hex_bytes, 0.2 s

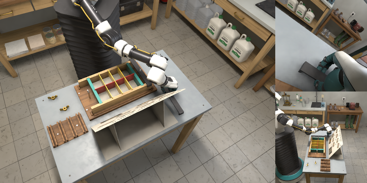R 206 947 659, 0 100 0, 91 0 41, 24, tips 15 28 124, 24 66 126, 6 67 125, -10 40 64, -21 40 57. Base. Camera 970, 3 83 56, 100 -4 0

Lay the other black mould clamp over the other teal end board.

884805802800800800E908008008008008008008017E87F98018027DF80080D7F1800800800
